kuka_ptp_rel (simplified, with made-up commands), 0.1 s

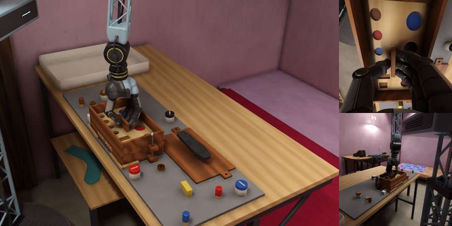R joints -20 61 4 125 13 -10 -33, 481 195 113, 4 4 -100, 75 66 6, 7, tips 0 -22 175, 30 8 178, 0 8 178, -30 9 177. Torso joints 789. Camera 889 -1025 891, -16 85 -51, 98 20 2

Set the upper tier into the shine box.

GRIP(8.1)
